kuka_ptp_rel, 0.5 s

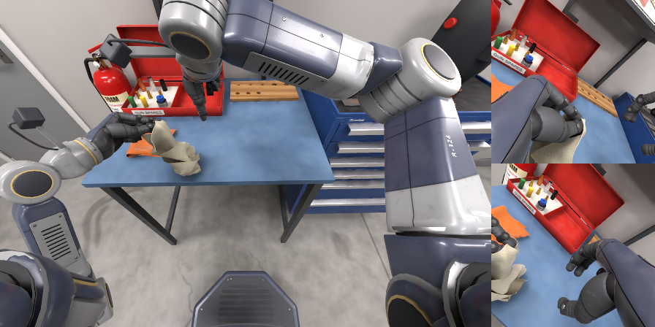R joints 1 109 -73 85 69 -93 66, 471 105 1088, 8 3 -100, 96 28 9, 41, tips 15 19 124, 24 75 126, 7 75 125, -10 40 66, -21 39 60. L joints 77 30 -44 126 71 -71 60, 456 220 1049, 41 -88 -26, -91 -42 0, 0, tips 16 -39 125, 18 -53 126, 7 -45 63, -10 -43 56, -22 -42 51. Torso joints 486. Base. Head 0 52. Camera 108 1 1340, 61 0 -79, 0 -100 0

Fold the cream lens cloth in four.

R: PTP_REL {A1 14.36, A2 -6.14, A3 8.88, A4 13.57, A5 -0.62, A6 4.22, A7 9.10}
R: GRIP(49.4)
R: SET_thumb({thumb_x 0.0, thumb_y -2.4, thumb_z 0.0})
R: SET_index({index_x 0.0, index_y 2.3, index_z 0.0})
R: SET_middle({middle_x 0.0, middle_y 2.3, middle_z 0.0})
L: PTP_REL {A1 -4.15, A2 8.13, A3 2.73, A4 -0.38, A5 -0.01, A6 0.27, A7 8.16}
